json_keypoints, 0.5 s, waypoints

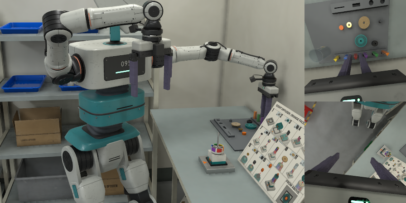R 431 -93 1166, 0 0 -100, 0 100 0, 128. L 351 719 863, 0 0 -100, -88 48 0, 28. Base. Camera 1350 -830 1514, -74 60 -31, 62 78 1
{"right": {"points": [430.7, -92.4, 1285.7, 430.7, -166.5, 1165.8, 430.7, -18.5, 1165.7]}, "left": {"points": [350.9, 719.9, 983.3, 329.9, 731.0, 863.2, 372.4, 707.7, 863.4]}, "base": [0.0, 0.0, 0.000]}

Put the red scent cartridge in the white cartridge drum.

{"left": {"points": [350.7, 719.8, 960.3, 329.9, 731.2, 840.2, 372.1, 707.5, 840.4]}}
